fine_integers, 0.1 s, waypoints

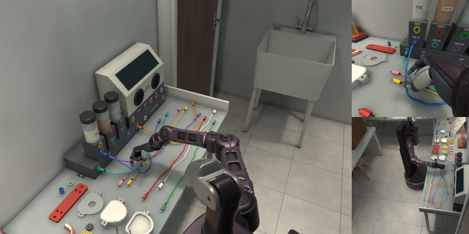R 584 -232 76, -13 58 -80, 98 21 -1, 10, tips 12 23 104, 13 55 105, 5 37 62, -9 34 56, -18 32 50. Base. Camera -97 304 1012, 51 -60 -62, -76 -65 0
58444,-23197,7577,-16307,-20065,-5312,1047,1246,2314,10410,1296,5543,10514,514,3698,6226,-862,3366,5589,-1757,3249,5023,0,0,0

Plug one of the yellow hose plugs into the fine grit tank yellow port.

58296,-22711,6106,-16021,-20262,-5334,1045,1226,2257,10398,1259,5640,10498,508,3628,6145,-865,3368,5581,-1798,3224,4979,2,4,2
